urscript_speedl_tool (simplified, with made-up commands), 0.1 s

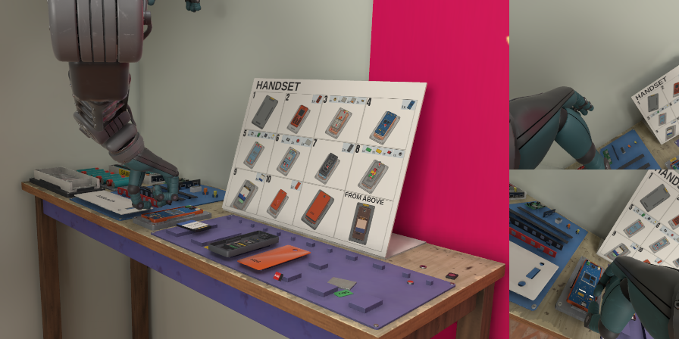R -191 267 994, -1 100 7, 79 -4 62, 4, tips 18 33 106, 18 61 108, 6 44 74, -10 40 66. L -177 -149 1178, 0 100 0, -72 0 -69, 96, tips 15 12 123, 21 -106 124, 4 -106 125, -13 -107 122. Base. Camera 296, 0 18 98, 100 -2 0

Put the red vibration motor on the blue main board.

right: speedl(in_tool([-0.154, -0.023, -0.062, 0.00, 0.00, 0.00]), a=5)
right: rq_move(244)
right: set_thumb([0.000, 0.000, 0.000])
right: set_index([0.000, 0.000, 0.000])
right: set_middle([0.000, 0.000, 0.000])
right: set_ring([0.000, 0.000, 0.000])
left: speedl(in_tool([0.000, 0.000, 0.000, 0.00, 0.00, 0.00]), a=5)
left: rq_move(0)
left: set_thumb([0.000, 0.000, 0.000])
left: set_index([0.000, 0.000, 0.000])
left: set_middle([0.000, 0.000, 0.000])
left: set_ring([0.000, 0.000, 0.000])
set_base([0.000, 0.000, 0.00])
